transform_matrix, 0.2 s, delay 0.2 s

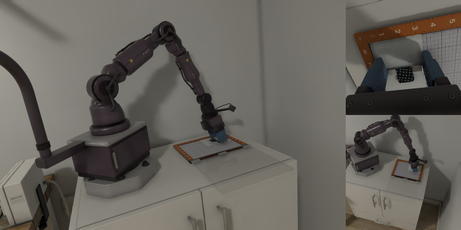R 249 365 25, 18 19 -97, 71 -71 0, 62. Camera 511 -525 358, -45 86 -22, 89 43 -14
matrix: 0.685 0.705 0.184 0.249 0.680 -0.709 0.186 0.365 0.262 -0.002 -0.965 0.025; gripper: 0.062

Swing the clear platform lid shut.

matrix: 0.685 0.705 0.184 0.249 0.680 -0.709 0.185 0.364 0.261 -0.002 -0.965 0.026; gripper: 0.076
